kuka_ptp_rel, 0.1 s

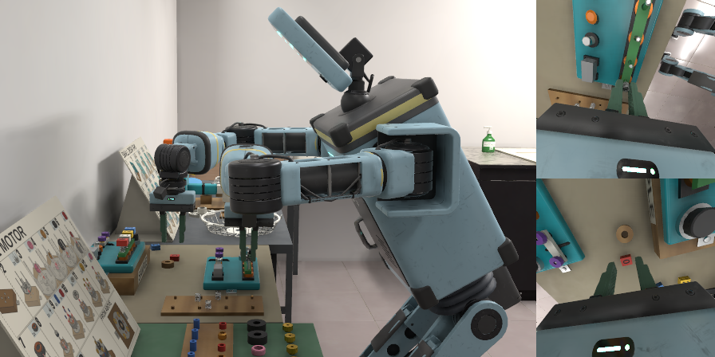R joints 117 27 -91 86 88 -87 -27, 564 -130 866, 0 0 -100, 100 -8 0, 34. L joints 117 27 -92 123 87 -89 5, 378 68 875, 0 1 -100, -100 3 0, 11. Torso joints 374. Base. Camera 446 1525 1297, -8 -98 -16, -100 7 2

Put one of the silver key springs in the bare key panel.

L: PTP_REL {A1 -0.44, A2 -0.01, A3 -0.35, A4 -0.05, A5 -0.64, A6 0.25, A7 -0.01}
L: GRIP(0.0)
